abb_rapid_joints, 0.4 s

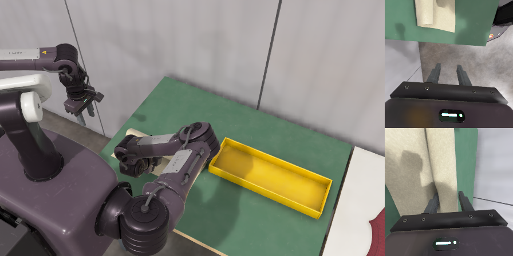R joints 80 -1 -123 93 -65 -68 100, 499 27 36, 83 0 -55, 55 0 83, 48. L joints 117 63 -121 118 -78 7 52, 417 286 161, 0 -1 -100, -100 0 0, 40. Torso joints 742. Base. Camera -167 -465 1162, 56 30 -77, 48 -88 0
T_ROB_R: MoveAbsJ [80.3,-1.1,-123.3,93.2,-65.4,-67.8,99.8], vmax, fine, tool0;
T_ROB_R: g_MoveTo 47.6;
T_ROB_L: MoveAbsJ [116.5,62.8,-121.0,117.5,-77.9,7.0,52.2], vmax, fine, tool0;
T_ROB_L: g_MoveTo 39.9;
Set_torso [741.7];
Set_base [0.0,0.0,0.0];

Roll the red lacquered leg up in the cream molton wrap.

T_ROB_R: MoveAbsJ [85.3,6.4,-110.9,94.4,-68.1,-36.2,87.4], vmax, fine, tool0;
T_ROB_R: g_MoveTo 77.1;
T_ROB_L: MoveAbsJ [116.7,62.8,-120.9,117.6,-78.1,7.1,52.2], vmax, fine, tool0;
Set_torso [740.5];
Set_base [-0.1,0.0,0.0];
